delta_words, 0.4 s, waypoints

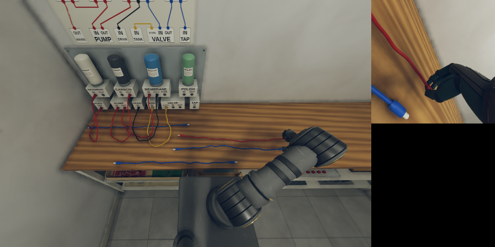R 623 663 399, 38 91 17, 3 -19 98, 8, tips 11 28 104, 20 50 106, 5 49 105. Base. Head 0 52. Camera 1538, 0 79 61, 100 0 0

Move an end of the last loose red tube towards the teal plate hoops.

R right 61 down 31 near 2 tipaway 1 close 8t503520492i498488495m500492496 B500500500 E499499
